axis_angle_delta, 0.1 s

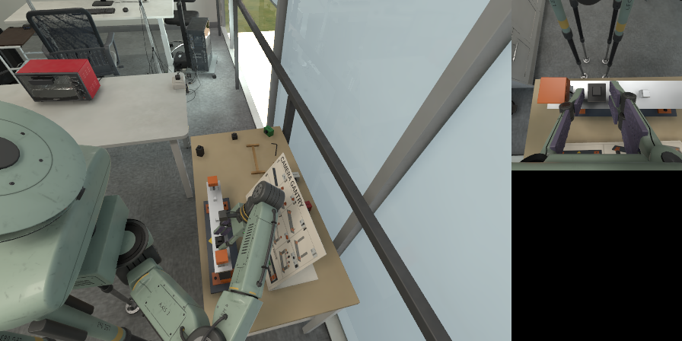R 476 45 199, -55 -3 -83, -6 100 0, 42. Base. Camera 506 -305 939, 12 64 -76, 99 -14 4

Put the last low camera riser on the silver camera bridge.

position: 1.3 0.2 2.0
